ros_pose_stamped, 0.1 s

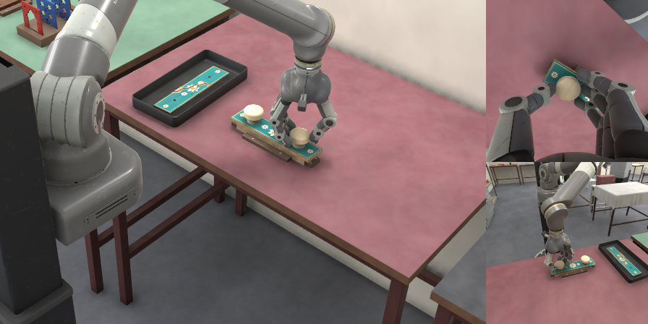R 649 -57 869, 0 1 -100, -53 85 0, 42, tips 0 -32 176, 30 25 177, 0 34 179, -30 26 177. Base. Camera -555 -960 1988, 58 52 -63, 69 -73 3
pose: {position: {x: 0.6488, y: -0.0571, z: 0.8687}, orientation: {x: -0.273, y: 0.962, z: 0.003, w: 0.001}}
gripper: {position: 0.0425}
thumb: {thumb_x: 0.0000, thumb_y: -0.0318, thumb_z: 0.1758}
index: {index_x: 0.0303, index_y: 0.0255, index_z: 0.1773}
middle: {middle_x: 0.0000, middle_y: 0.0339, middle_z: 0.1786}
ring: {ring_x: -0.0303, ring_y: 0.0263, ring_z: 0.1772}
base: {forward: 0.0000, left: 0.0000, turn_left: 0.000}

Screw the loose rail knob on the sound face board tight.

pose: {position: {x: 0.6480, y: -0.0564, z: 0.8686}, orientation: {x: -0.277, y: 0.961, z: 0.003, w: 0.001}}
gripper: {position: 0.0275}
thumb: {thumb_x: 0.0000, thumb_y: -0.0289, thumb_z: 0.1748}
index: {index_x: 0.0303, index_y: 0.0255, index_z: 0.1774}
middle: {middle_x: 0.0000, middle_y: 0.0289, middle_z: 0.1776}
ring: {ring_x: -0.0303, ring_y: 0.0262, ring_z: 0.1773}
